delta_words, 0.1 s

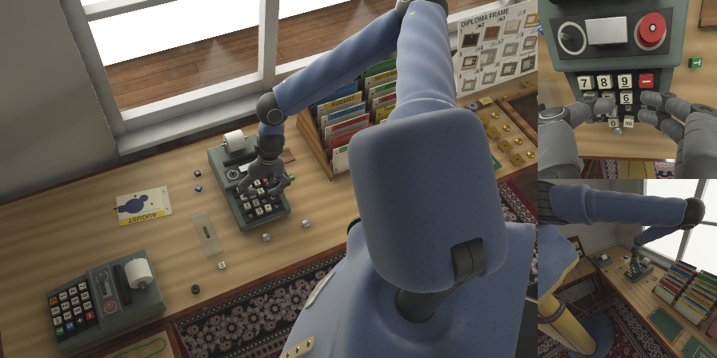R 22 1276 776, -7 100 -2, 95 7 31, 35, tips 0 -30 159, 15 28 161, -15 27 160. Base. Camera 1357, 3 84 54, 100 -3 0

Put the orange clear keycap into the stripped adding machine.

R left 1 up 8 tipaway 0 open 1t500500500i500500500m500500500 B500500500
